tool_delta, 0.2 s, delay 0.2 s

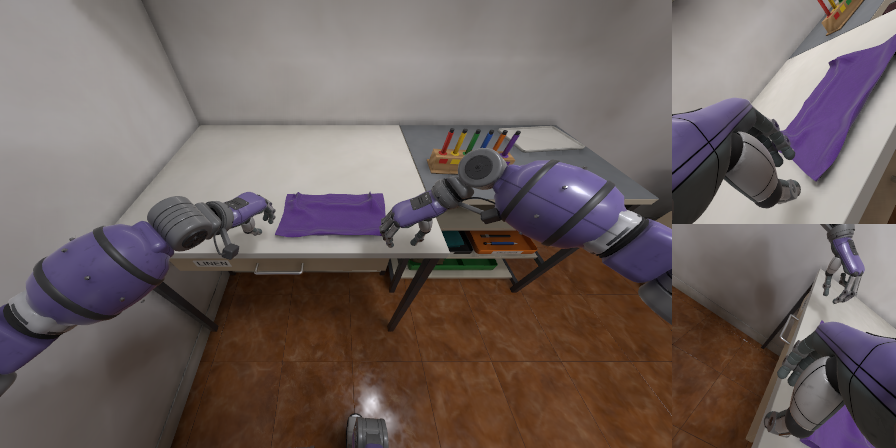R 161 436 326, 0 100 0, -100 0 0, 40, tips 15 19 124, 21 75 125, 4 74 125, -12 75 122. L -188 436 380, 1 96 29, -48 26 -84, 23, tips 14 -28 124, 24 -66 125, 6 -66 125, -10 -40 66. Base. Head 0 49. Camera 1329, 0 75 66, 100 0 0

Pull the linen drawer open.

R501500499500500500501t500500500i500500500m500501499r499500500 L500501499500500500499t500500500i500499500m500501500r500500500 B415485500 E500500
